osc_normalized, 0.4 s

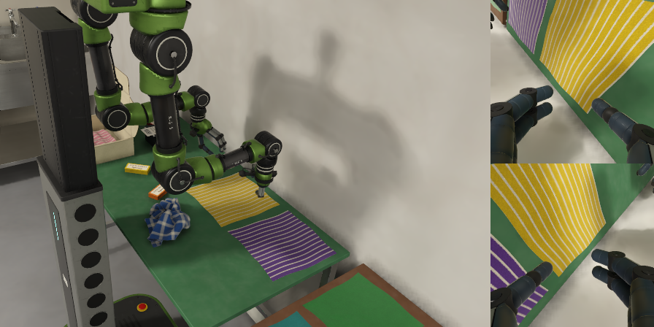R 504 -154 152, 30 57 -76, 33 69 65, 48, tips 0 -33 146, 12 32 147, -12 32 147. L 503 122 153, 31 -57 -76, -33 68 -65, 47, tips 0 33 146, 12 -32 147, -12 -32 147. Base. Camera -410 -1186 1071, 54 66 -52, 80 -59 9

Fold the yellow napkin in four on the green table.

[-0.001, 0.033, -0.059, -0.034, 0.146, -0.425, 0.24, 0.000, 0.000, 0.000, 0.000, 0.000, 0.000, 0.000, 0.000, 0.000, 0.001, -0.033, -0.059, 0.030, 0.145, 0.437, 0.25, 0.000, 0.000, 0.000, 0.000, 0.000, 0.000, 0.000, 0.000, 0.000, 0.000, 0.000, 0.000]
